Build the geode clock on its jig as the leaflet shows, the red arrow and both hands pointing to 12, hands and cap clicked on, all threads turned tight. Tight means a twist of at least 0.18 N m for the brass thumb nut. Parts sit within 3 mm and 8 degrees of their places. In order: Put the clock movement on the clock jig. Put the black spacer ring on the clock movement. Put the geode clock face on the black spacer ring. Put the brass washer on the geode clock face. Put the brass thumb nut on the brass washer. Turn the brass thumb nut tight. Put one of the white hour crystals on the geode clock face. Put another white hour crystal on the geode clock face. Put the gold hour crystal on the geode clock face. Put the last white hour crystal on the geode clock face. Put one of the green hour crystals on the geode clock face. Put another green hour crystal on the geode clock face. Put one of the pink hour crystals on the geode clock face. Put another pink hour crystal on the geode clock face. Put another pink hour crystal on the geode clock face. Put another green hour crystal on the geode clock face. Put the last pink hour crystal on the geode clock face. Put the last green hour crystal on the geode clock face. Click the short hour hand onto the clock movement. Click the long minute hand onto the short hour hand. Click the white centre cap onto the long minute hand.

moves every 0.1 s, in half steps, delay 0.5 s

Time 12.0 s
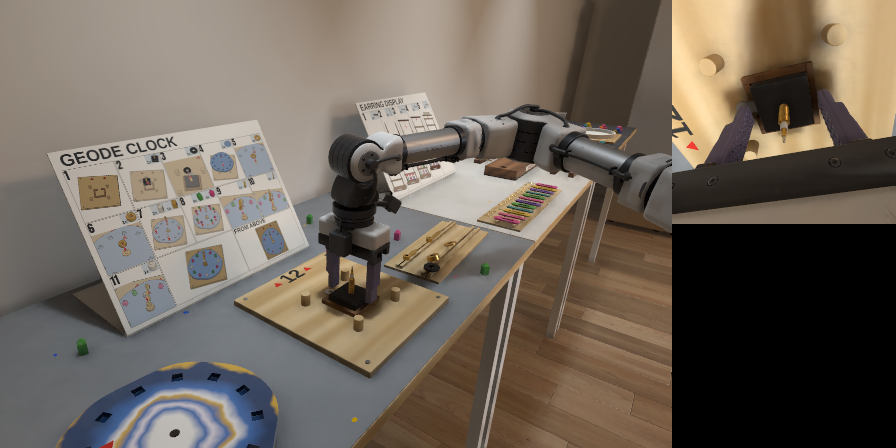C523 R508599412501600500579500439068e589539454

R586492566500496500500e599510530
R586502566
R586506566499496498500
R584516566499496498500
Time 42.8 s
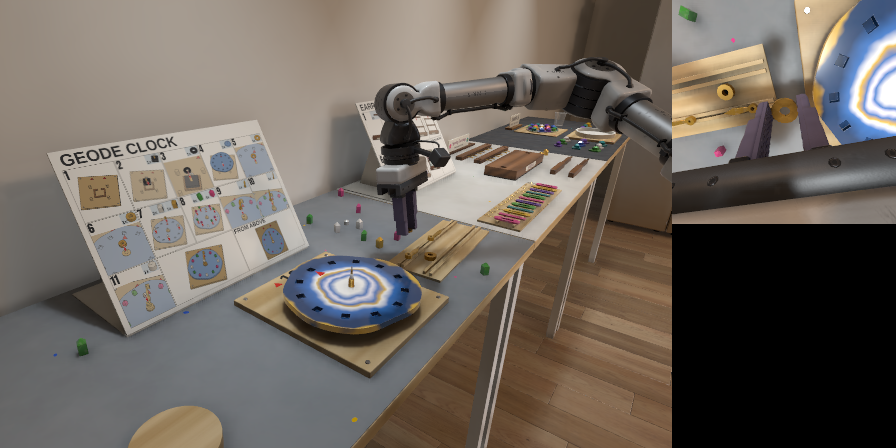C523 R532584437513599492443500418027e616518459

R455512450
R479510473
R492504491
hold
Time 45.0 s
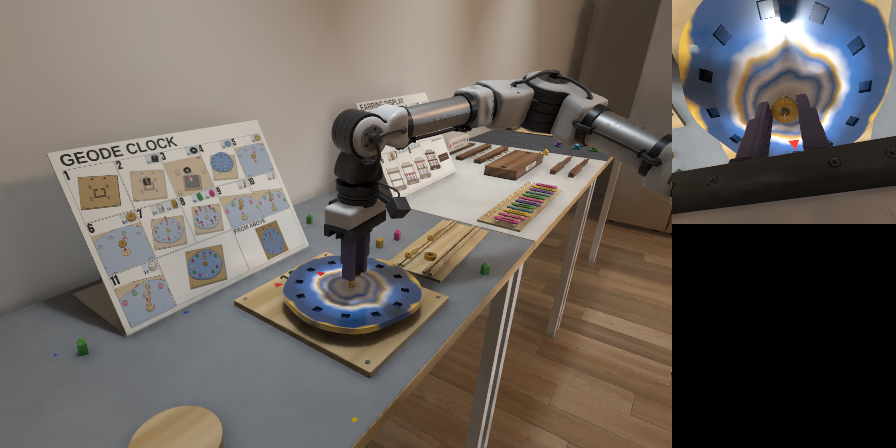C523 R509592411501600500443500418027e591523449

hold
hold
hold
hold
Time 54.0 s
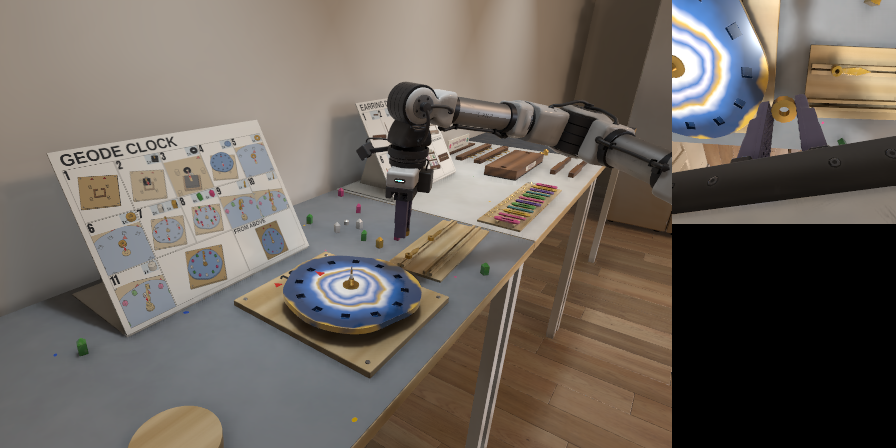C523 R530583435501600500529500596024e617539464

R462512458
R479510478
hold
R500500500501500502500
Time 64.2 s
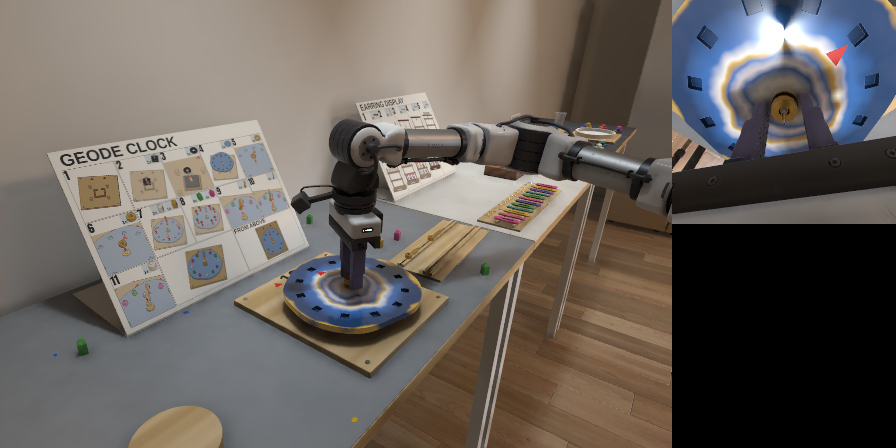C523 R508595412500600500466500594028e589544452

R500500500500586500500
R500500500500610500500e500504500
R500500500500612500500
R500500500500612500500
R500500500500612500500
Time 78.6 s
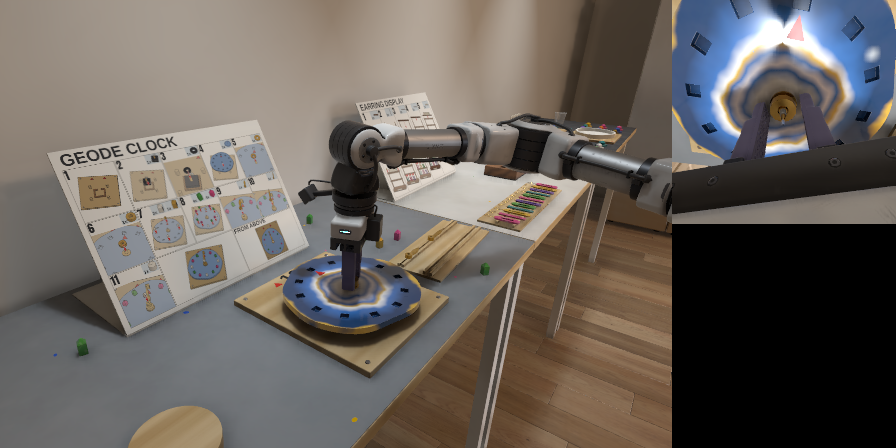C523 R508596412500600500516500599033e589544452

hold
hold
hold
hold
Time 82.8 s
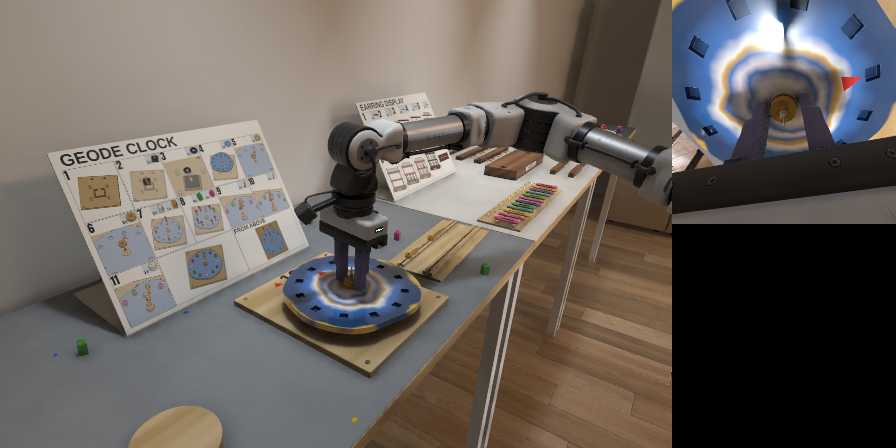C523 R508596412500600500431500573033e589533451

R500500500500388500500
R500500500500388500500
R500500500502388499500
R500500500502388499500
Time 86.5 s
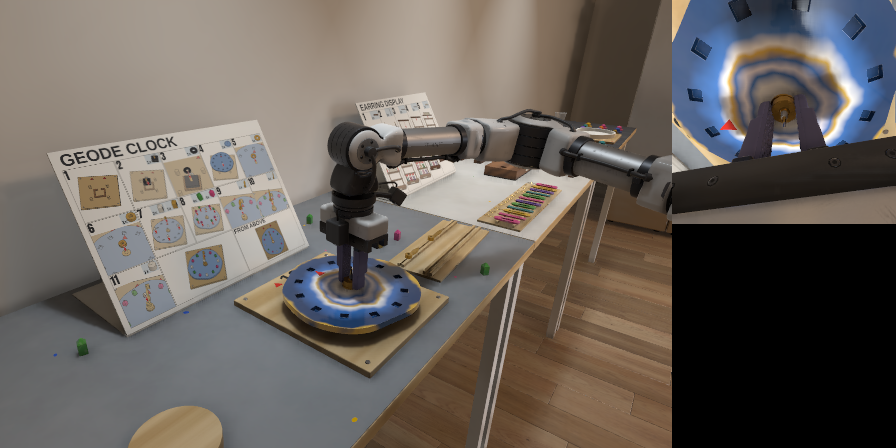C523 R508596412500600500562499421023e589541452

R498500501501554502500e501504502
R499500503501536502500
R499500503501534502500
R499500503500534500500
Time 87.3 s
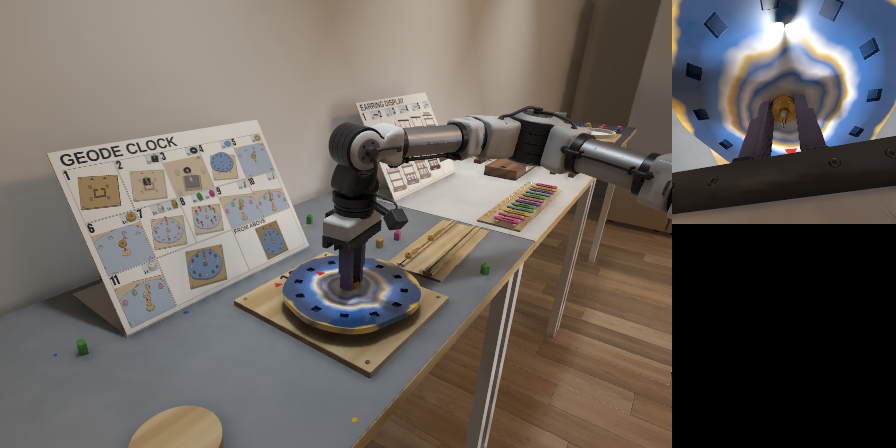C523 R508596411500600500446500416023e589540452

R499500503500518500500
R499500503500512500500
R499500503501510502500
R499500503501512502500
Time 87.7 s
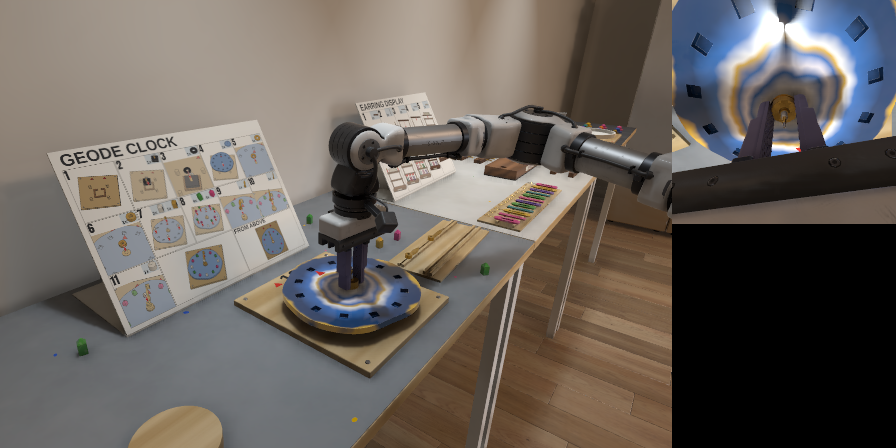C523 R508596411500600499428500431023e589539452

R499500503500512500500
R499500503500520500500
R499500503501528502500
R499500503501534502500
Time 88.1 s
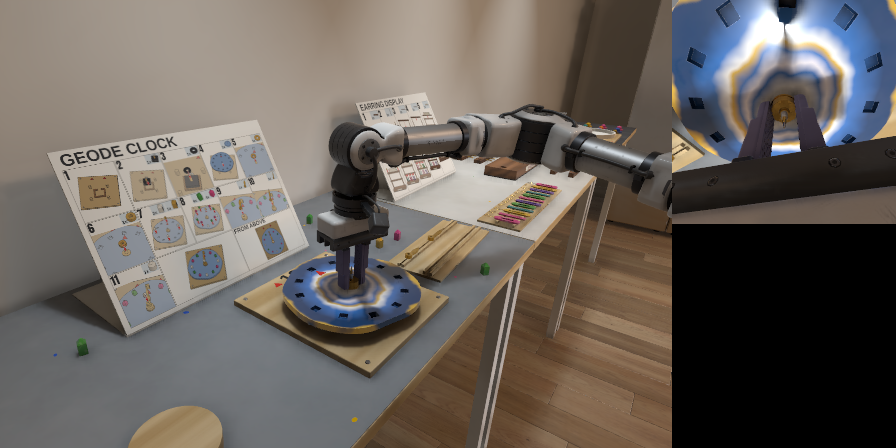C523 R508596411500600499419500441023e589539452

R498500504501532502500
R497500502500526500500
R497500502500518500500
R498500504501514502500
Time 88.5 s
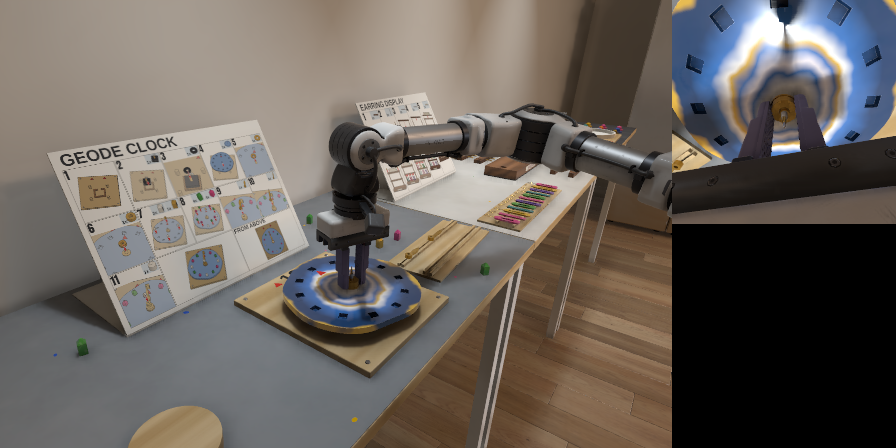C523 R508596411500600499414500449023e589539452

R498500504501512502500
R498500504501512502500
R498500504501512502500
R497500502501512502500
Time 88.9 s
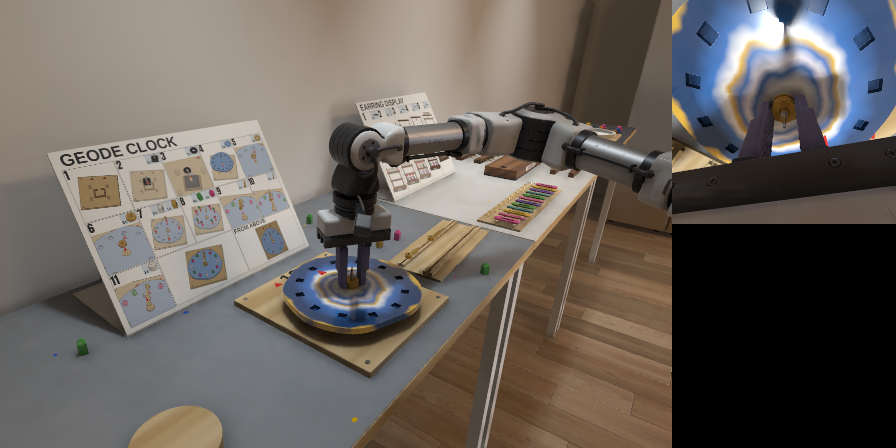C523 R508596411500600500405500468023e589538452

R498500504501512502500
R498500504501512502500
R499500503501512502500
R499500503501512502500
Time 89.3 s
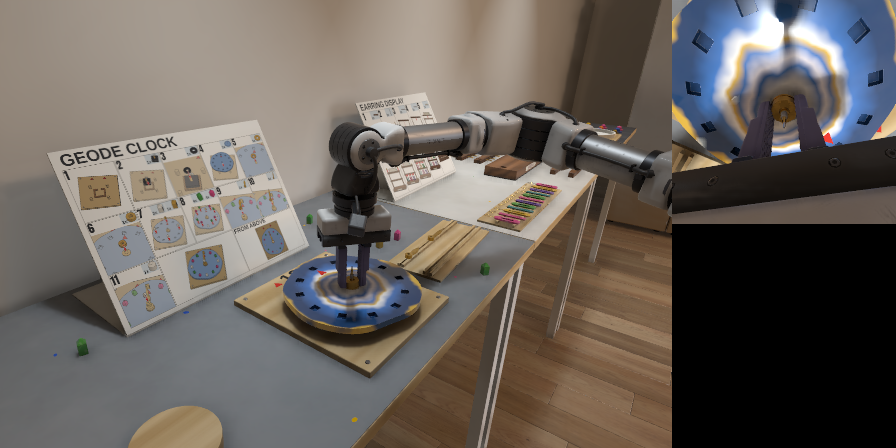C523 R508596411500600499403500475023e589538452

R499500503500512500500
R497500502500514500500
R500500500500496500500
hold
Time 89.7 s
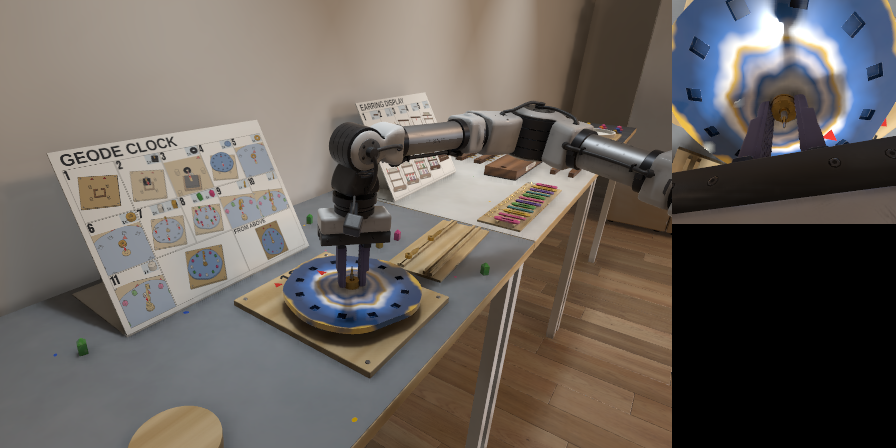C523 R508596411500600500401500483023e589537452

hold
hold
hold
R500500500500500500511
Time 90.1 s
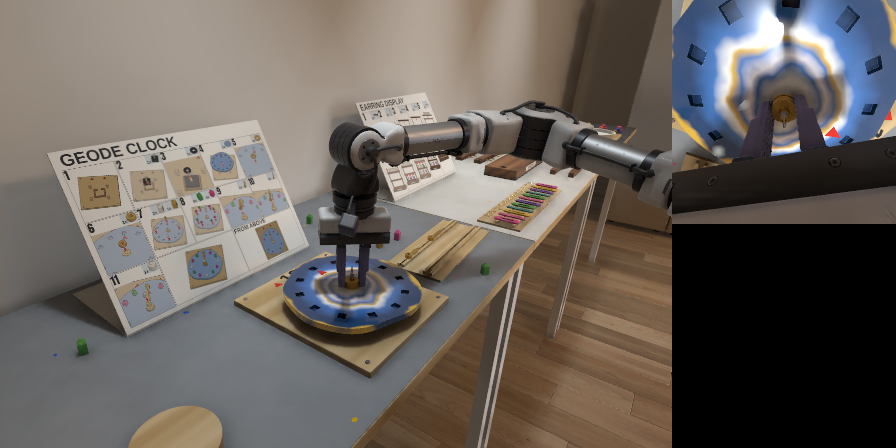C523 R508596411500600499400500490023e589537452

hold
hold
hold
hold
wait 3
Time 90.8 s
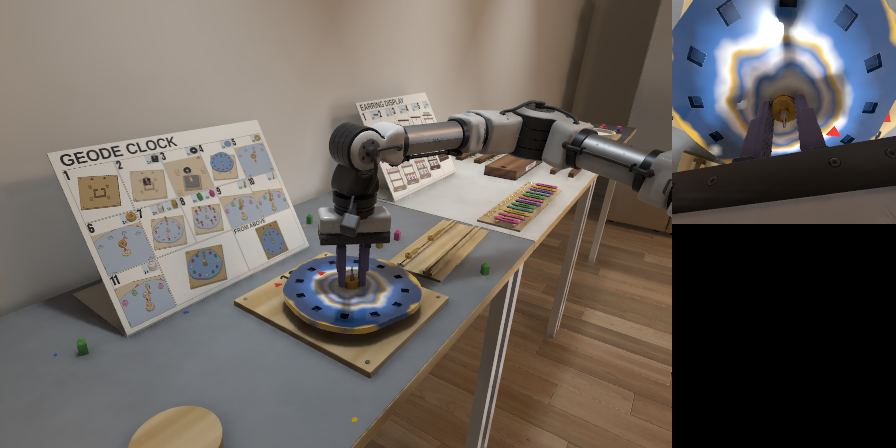C523 R508596411500600500401500487023e589537452

R500472500
R501444502500500500494
R504422518498504501500
R509424537497512499500
R512444556488540500500
R513470565482568502500
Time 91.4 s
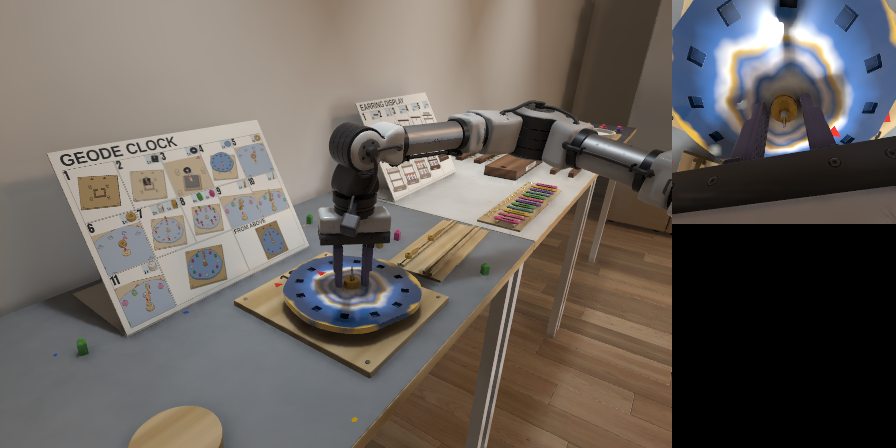C523 R508595411500600499401500487034e590537452

R512488575477584505500
R510496576476586508500
R510502576479588511500
R509508575481582512500e570524532
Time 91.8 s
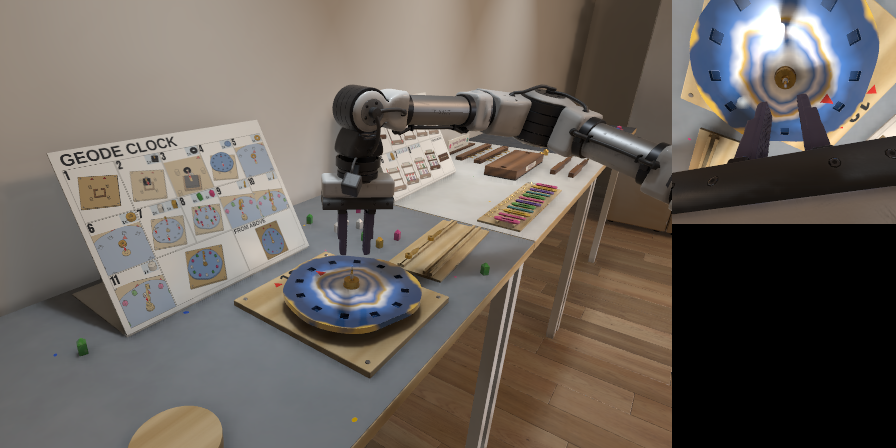C523 R509581418500600496400500498028e594530453

R509516563489554509500
R506522548
R504516526
R502506511500500500500
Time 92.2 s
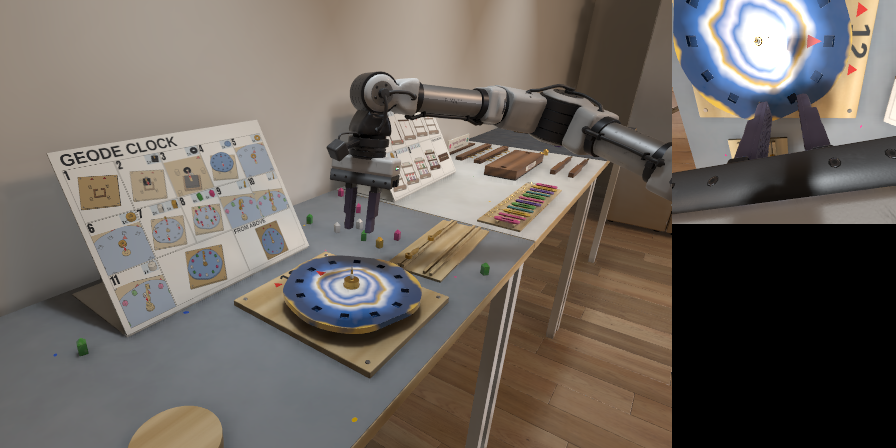C523 R511579431491598485413499549028e603531458

hold
hold
hold
hold
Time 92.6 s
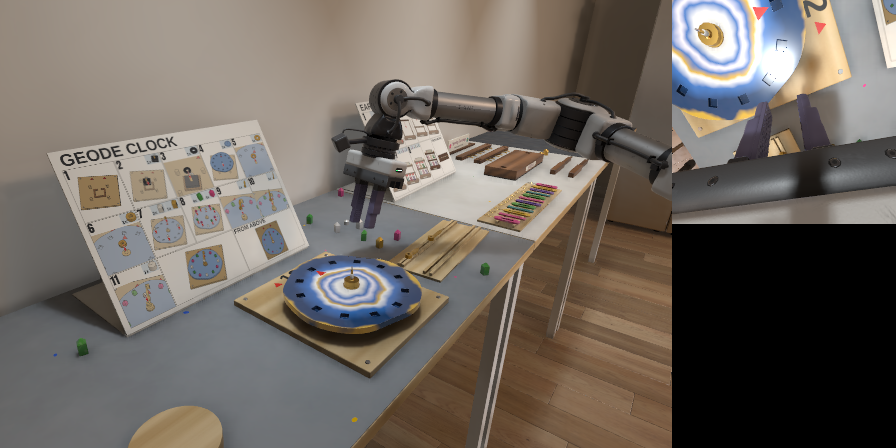C523 R513582443481597483432500574028e614535463

hold
R499500498
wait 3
B501500500
B507499500
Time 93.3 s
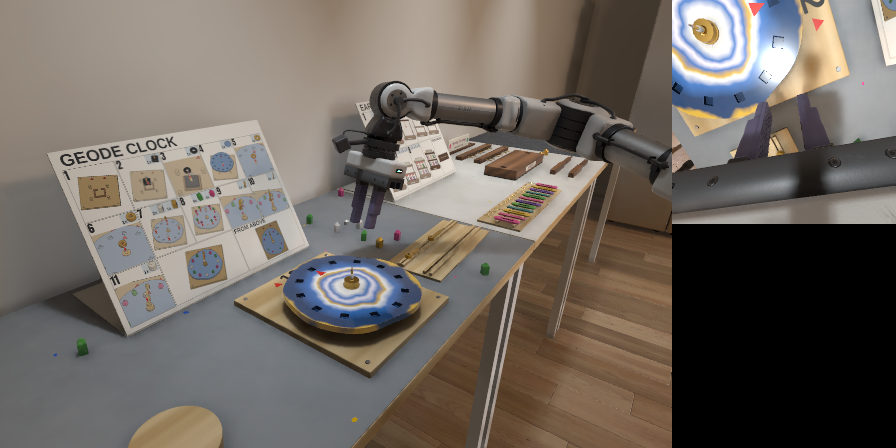C523 R513583443481597483432500574028e614536463

B519498500
B534496500
B548494500
B558492500
B564492500
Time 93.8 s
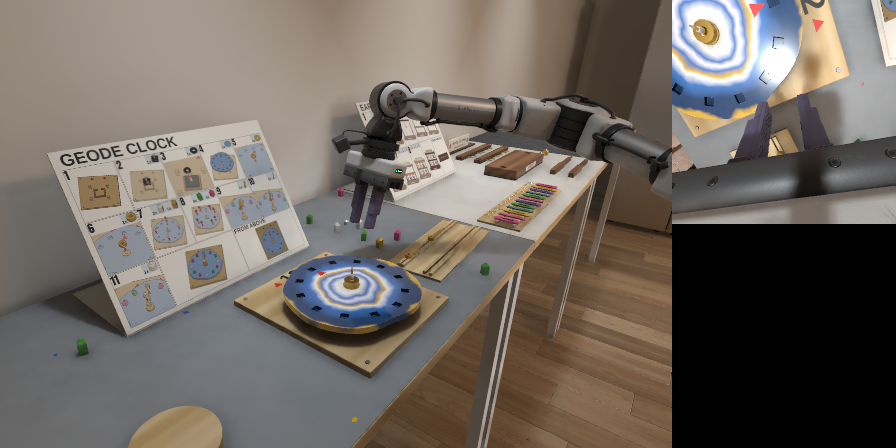C523 R513582443481597483432500574028e613536464

B566492500
B564492500
B558493501
B549494501
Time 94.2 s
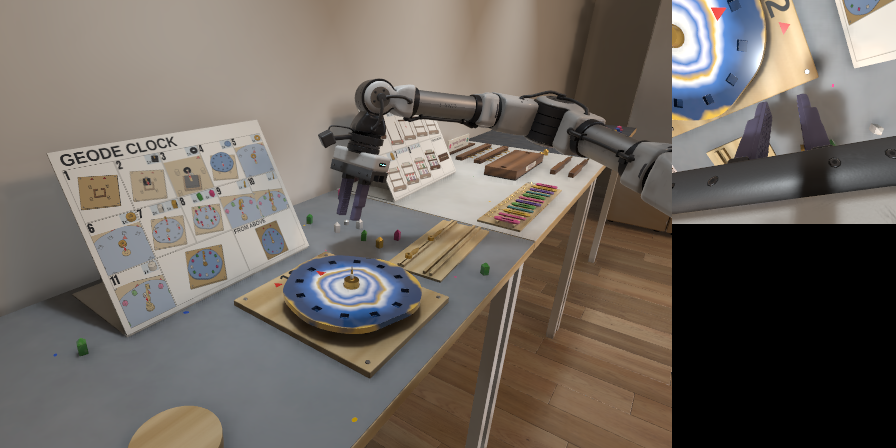C523 R505582455481597483432500574028e607536473

B538495500
B524497500
R502498499
hold
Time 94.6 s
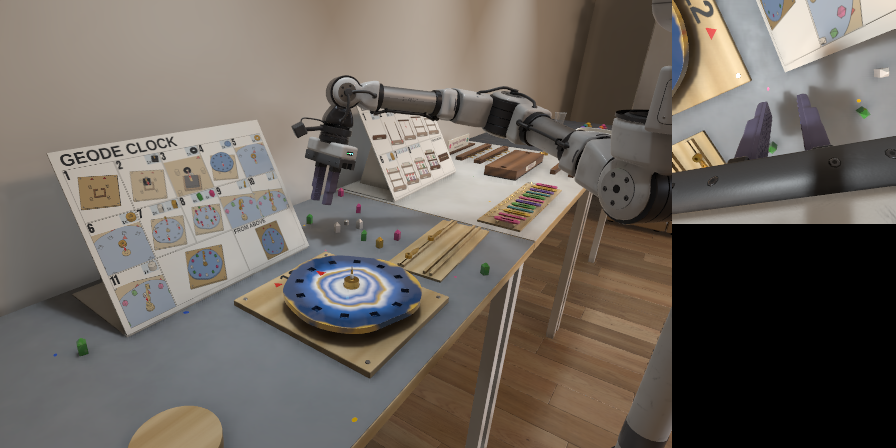C523 R490583478481597483432500574028e593536495

hold
hold
hold
hold
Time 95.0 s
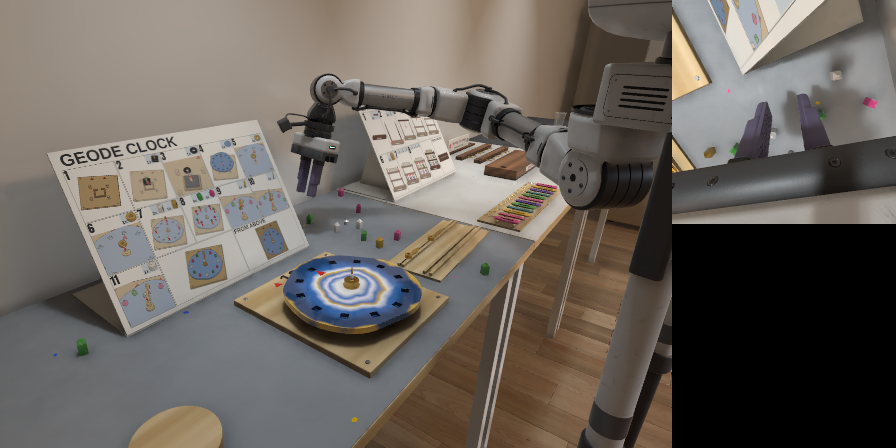C523 R483583490481597482432500574028e584536509

hold
R485504514
R466512528
R448522542
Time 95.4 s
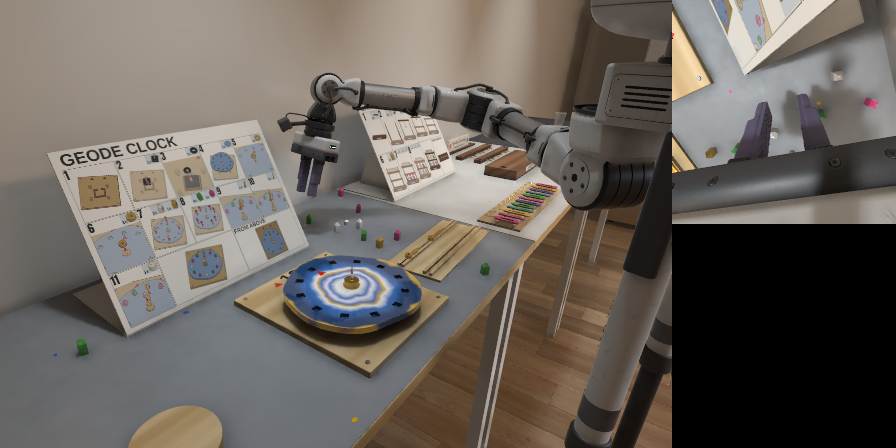C523 R483583489481597483432500574028e584536509

R440530547
R442544548
R452552540
R469550526
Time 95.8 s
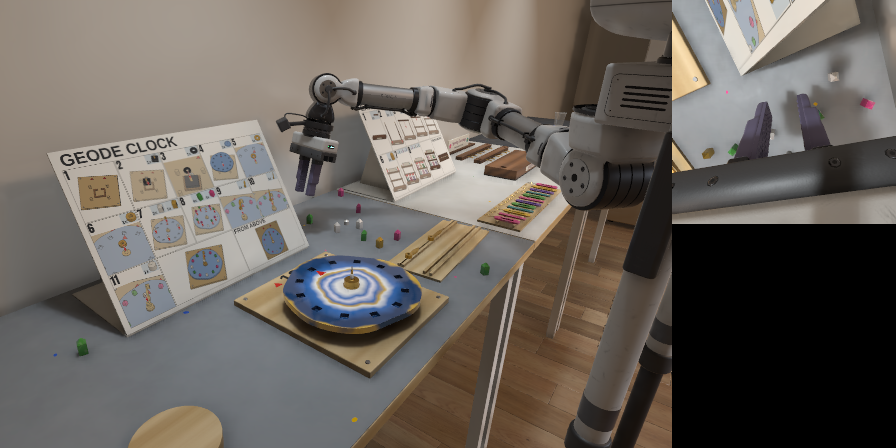C523 R481583491481597483432500574028e583536509

R485542514
R496524505
R498510501
hold
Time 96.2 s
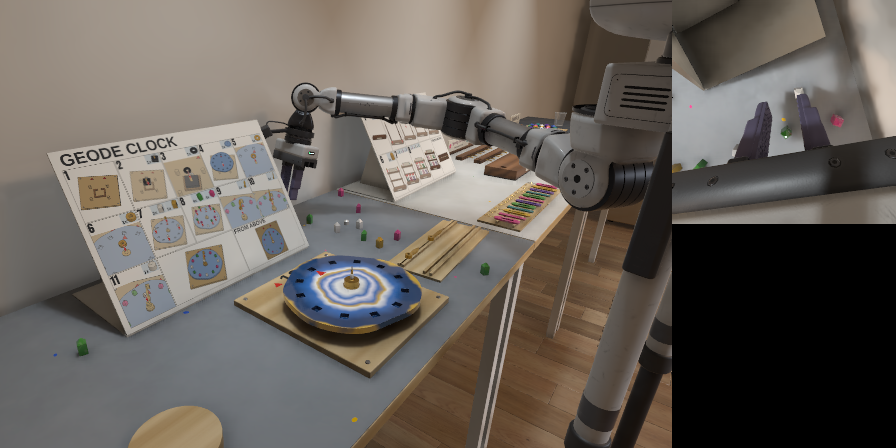C523 R470590500481597482432500573028e573540506

hold
hold
R503516498500502500500
R506532499
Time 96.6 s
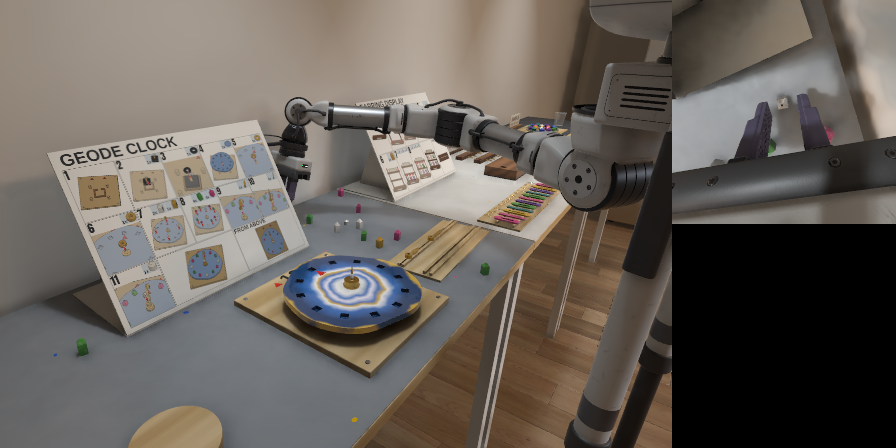C523 R467597502481597483432500574028e568544504

R506540499499502498500
R504532500
R502522499
R501512502
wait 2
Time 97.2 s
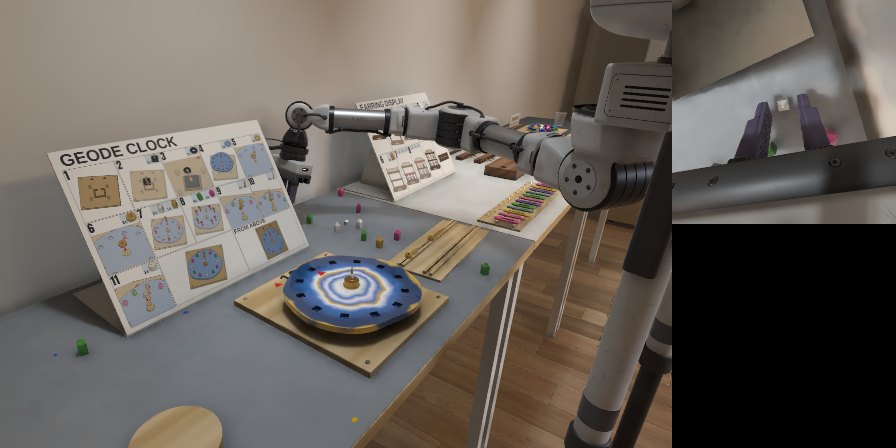C523 R467600502481597483433500574028e569545504

R500500500500500500472
hold
hold
hold
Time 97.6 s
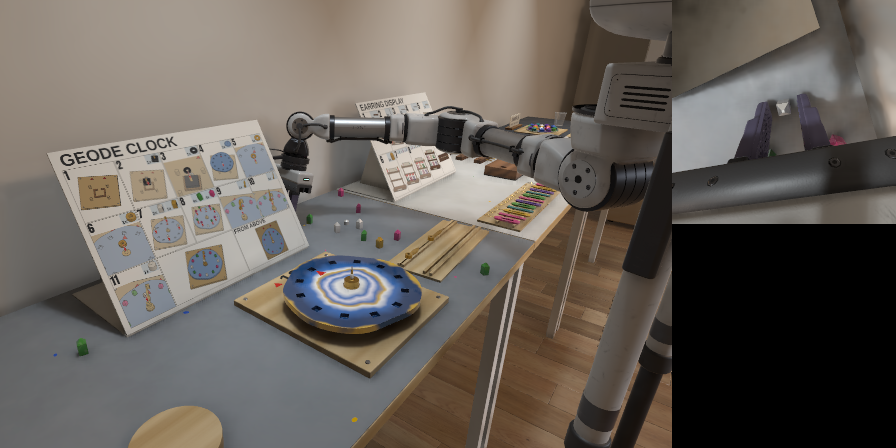C523 R468605502481597483433500574028e570548505

hold
hold
hold
hold
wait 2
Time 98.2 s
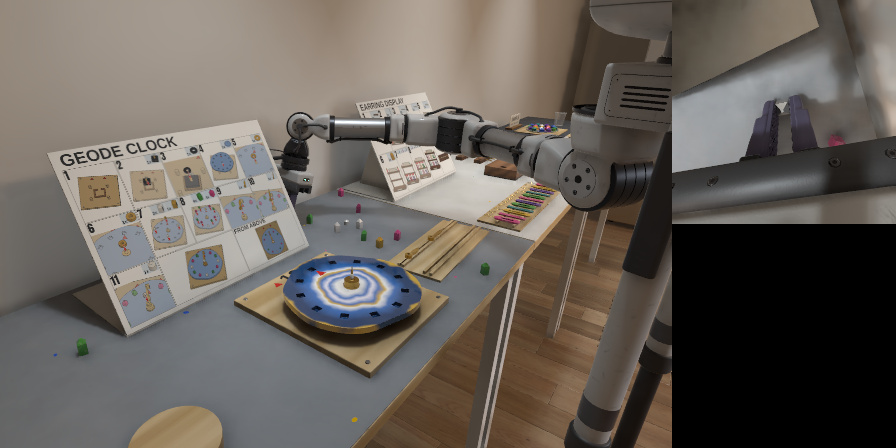C523 R468605502481597483433500574012e570548505

R502500499
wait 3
R502472499
R507442493
R523422476
R541426456
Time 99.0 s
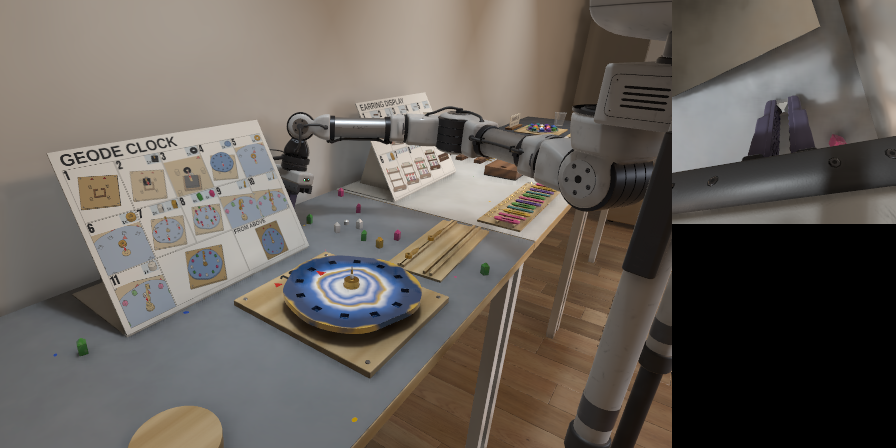C523 R468605502481597483433500574011e570548505

R558448438
R568472424e563486522
R568492413
R558498405500496500500
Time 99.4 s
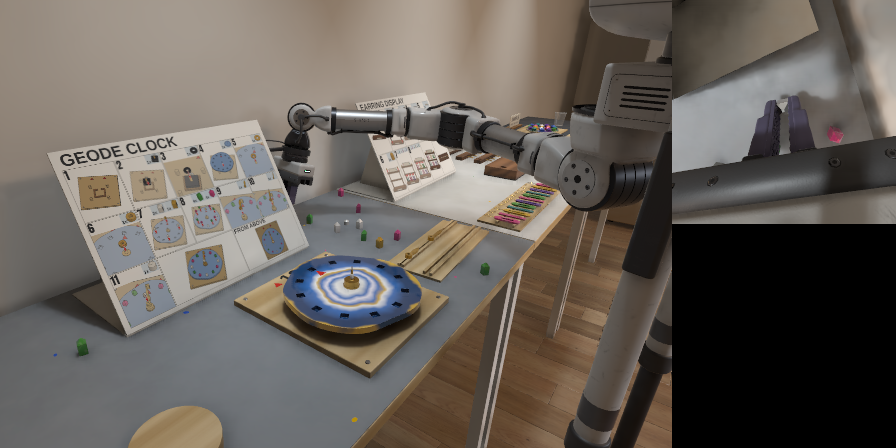C523 R469598501481597483433500575011e570545505

R546500396500476500500
R535502389499452498500
R525504385499434498500
R517502383499426498500
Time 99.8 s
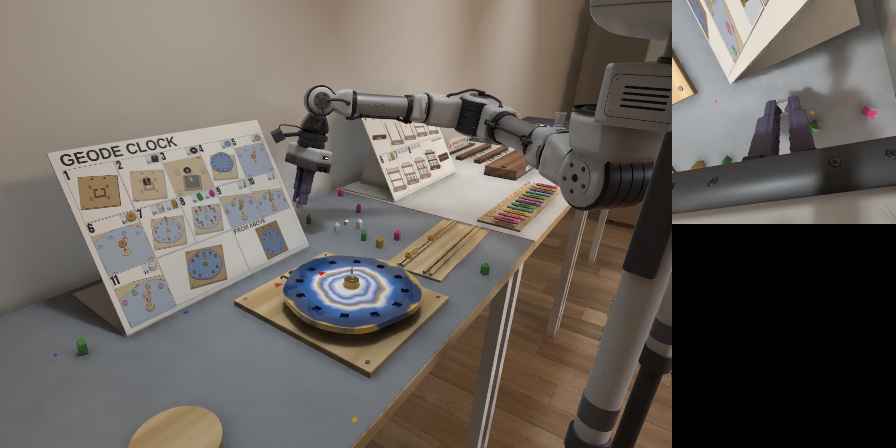C523 R481589488481597483433500575011e581538509

R511500385499422498500e438518480
R506500385499422498500
R505502386499424498500
R505502386500424500500
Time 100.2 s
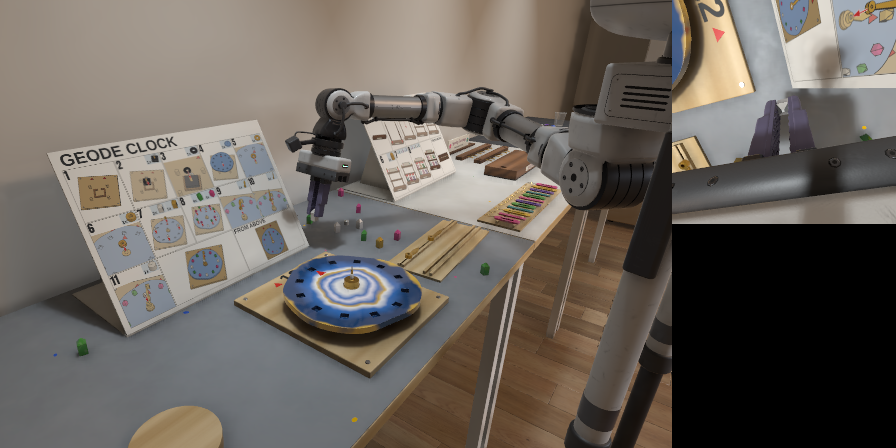C523 R490589467485597480419500559011e585537510

R506500388500424500500
R506500388498424501500
R507500390500424500500
R507502390500426500500e415512428
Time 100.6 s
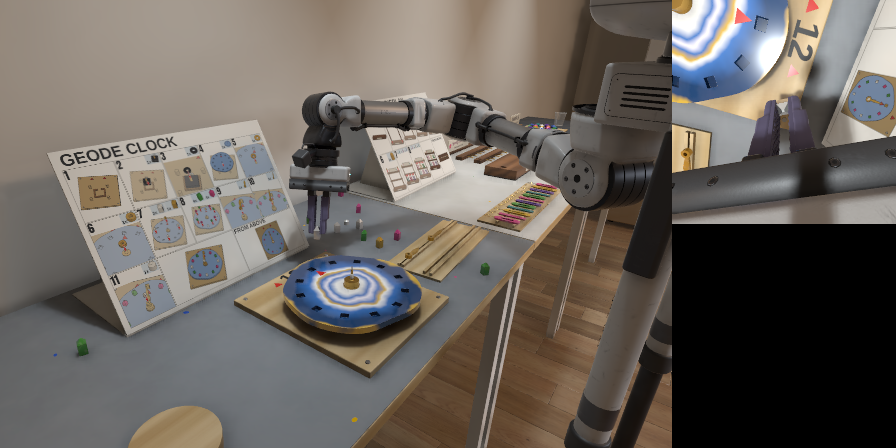C523 R492589444498597474400500509011e573540506

R505504391500434500500
R503506395500446500500
R501510415500468500500
R501512438
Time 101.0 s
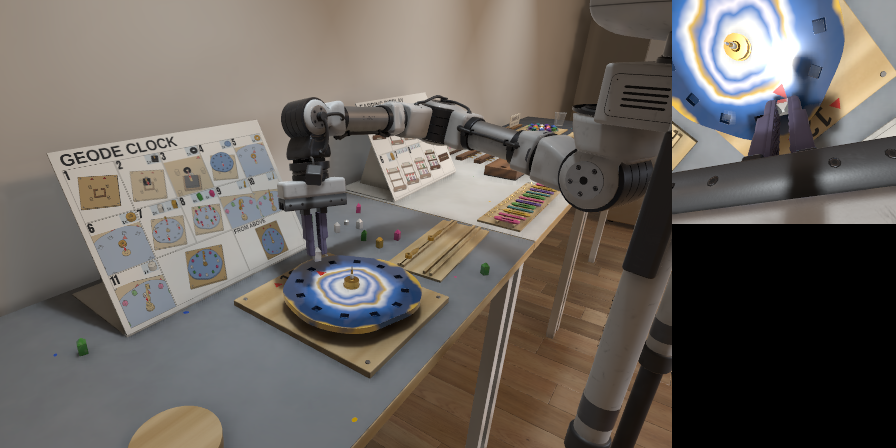C523 R494589419513597478413500450011e552541493

R502510468498498501500
R500504488
hold
hold
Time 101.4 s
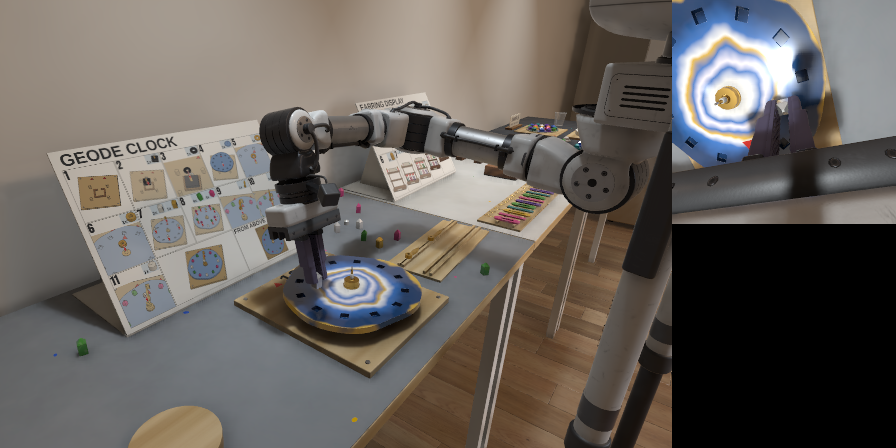C523 R494590400520597484437500422011e541542482

hold
R502502499
R503506498
R503510498
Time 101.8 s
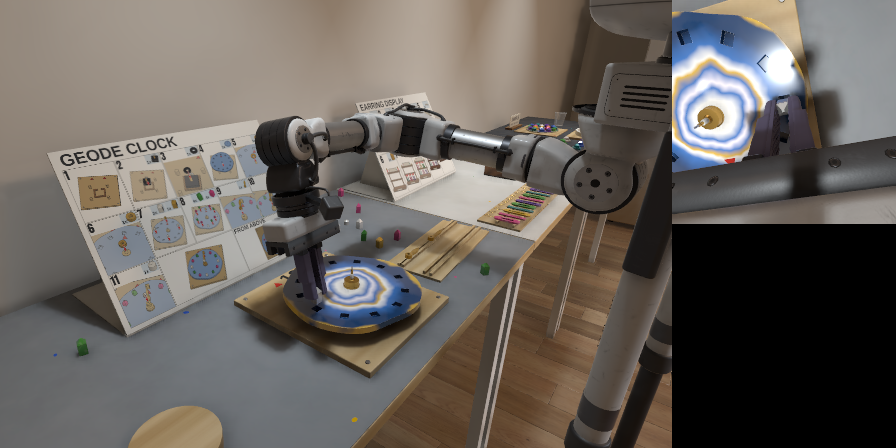C523 R494591394520597484439500421011e536543476

R500510500
R500512500
R500512500
R500512500
R500512500
R500512500
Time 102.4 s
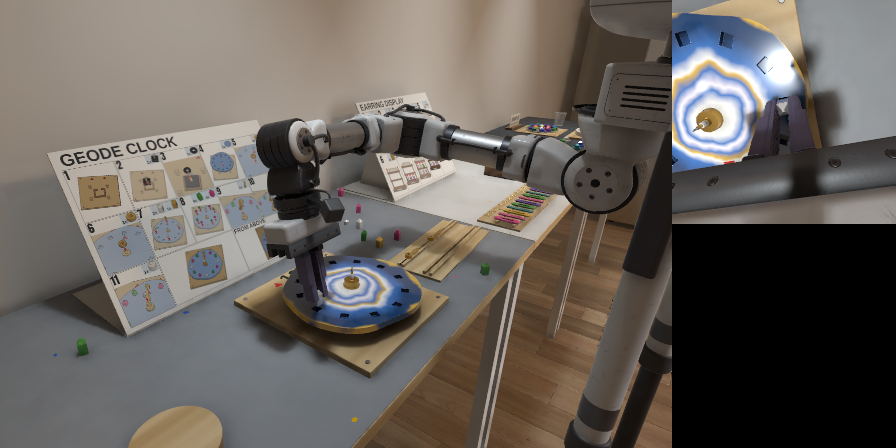C523 R495592394520597484439500421011e536543476

hold
hold
R500502500500500500511
hold
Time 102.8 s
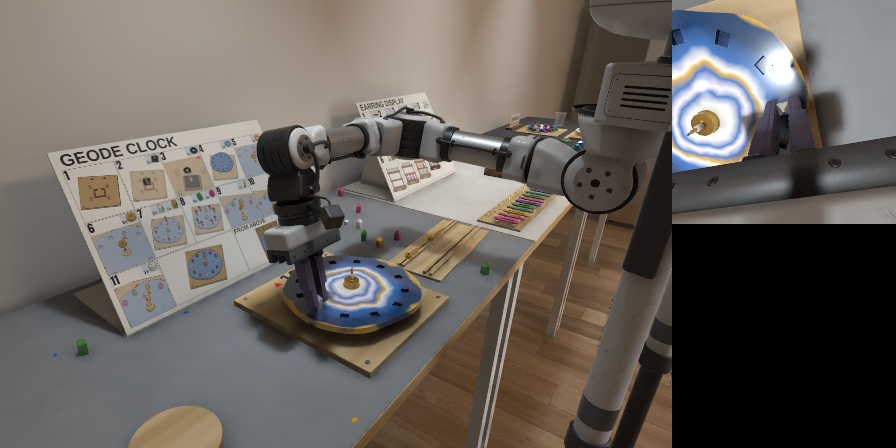C523 R495595394520597484439500421011e536544476

hold
R500500500
hold
hold
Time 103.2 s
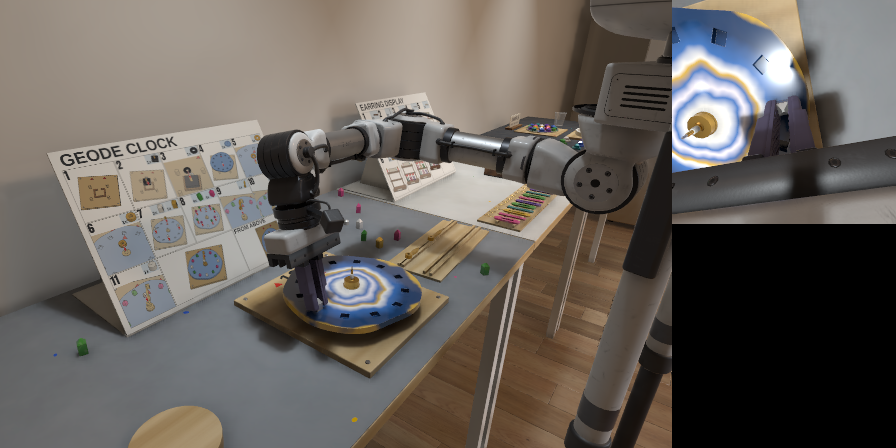C523 R495596394520597484439500421011e536545476

hold
R502470503
R503442512500500500506
R510434546501502502500
R516452582504502502500
R520472608505504504500
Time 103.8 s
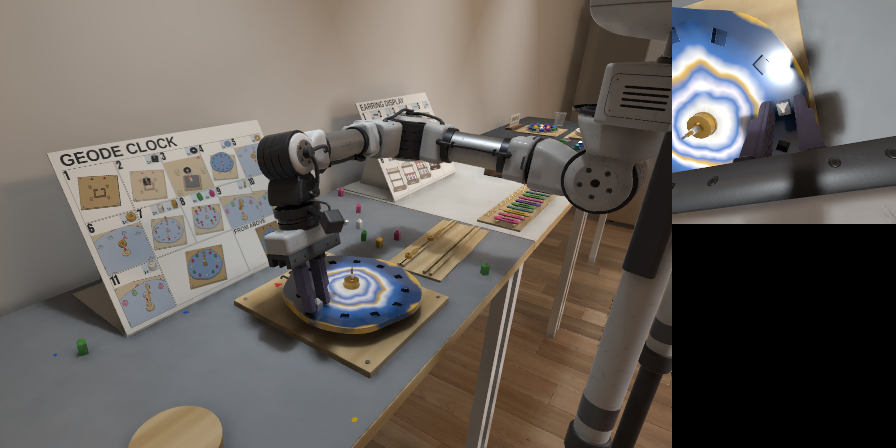C523 R495596394520597484439500421022e536545477

R522488616506506506500e570496572
R522498618506506506500e578504572
R522500618506506506500e578506565
R521500617506506506500
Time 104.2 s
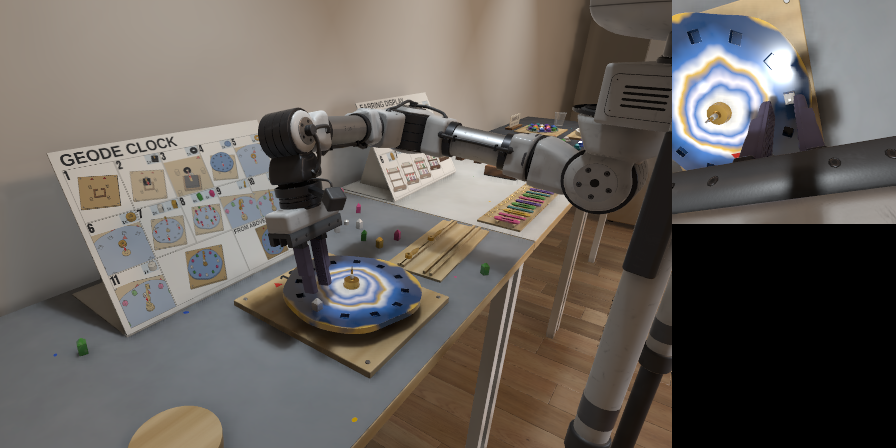C523 R496587397520597484438500421022e538541479

R521500617507506507500
R522500618509506506500
R524500617509506506500e588472539
R522500616509506506500e589468534
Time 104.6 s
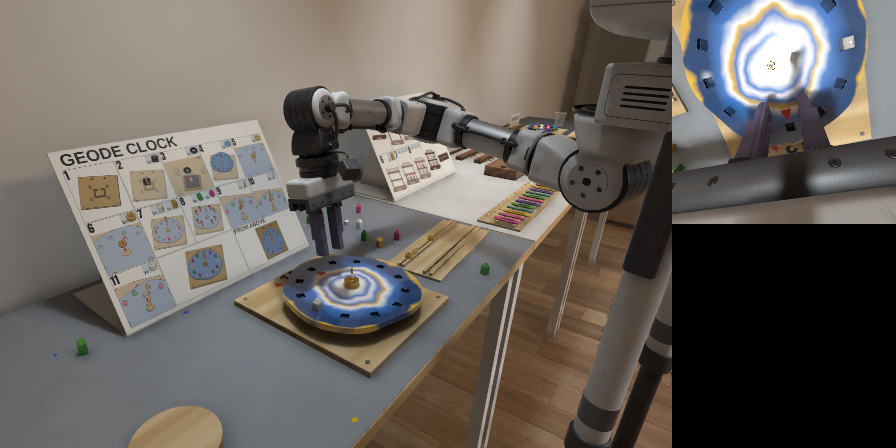C523 R500584420515598487436500424028e552539493

R522500616507506507500e582478526
R521502617506506506500
R522504618506506506500
R522510618509506506500
